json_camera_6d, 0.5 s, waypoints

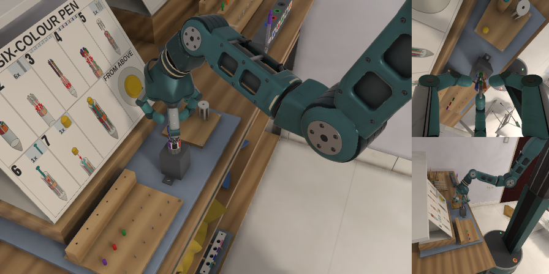R -70 -24 873, -2 69 72, 94 26 -23, 32, tips 0 -25 136, 22 13 137, -19 11 133. Base. Camera 760, 0 -69 -73
{"arm": {"position": [-0.070, -0.024, 0.873], "rotation": [0.344, -0.673, 0.655, 0.939, 0.259, -0.227], "gripper": 0.032, "thumb": [0.000, -0.025, 0.136], "index": [0.022, 0.013, 0.137], "middle": [-0.019, 0.011, 0.133]}, "base": [0.000, 0.000, 0.000]}

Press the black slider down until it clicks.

{"arm": {"position": [-0.069, -0.022, 0.877], "rotation": [0.343, -0.680, 0.648, 0.939, 0.251, -0.234], "gripper": 0.044, "thumb": [0.000, -0.025, 0.137], "index": [0.022, 0.013, 0.137], "middle": [-0.034, 0.020, 0.146]}, "base": [0.000, 0.000, 0.000]}
